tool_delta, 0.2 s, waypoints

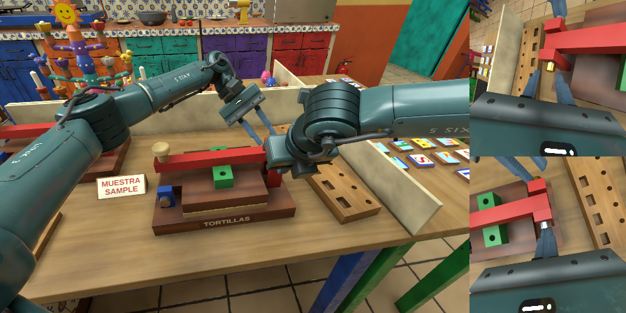R 101 302 351, -8 85 52, 99 0 16, 0. L 77 302 477, 61 69 -40, -78 61 -12, 32. Base. Head 20 38. Camera 425, 0 61 79, 100 0 0

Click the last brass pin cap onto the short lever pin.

R500500500 L498500499500500500500 B500500500 E500500
